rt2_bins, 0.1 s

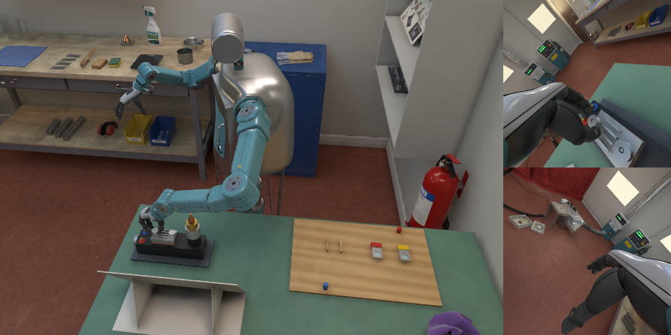R 472 -315 249, 0 0 -100, 100 0 0, 96, tips 15 -12 123, 21 106 124, 4 106 125. L 438 305 122, -1 1 -100, -76 65 1, 27, tips 16 -26 124, 23 -68 126, 6 -68 125. Base. Camera 338 1417 1283, -19 -75 -64, -97 25 -1

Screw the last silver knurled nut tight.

0 128 128 128 128 128 128 0 128 128 128 128 128 128 128 128 128 127 128 128 128 128 153 184 128 128 128 128 128 128 128 128 128 128 128 128
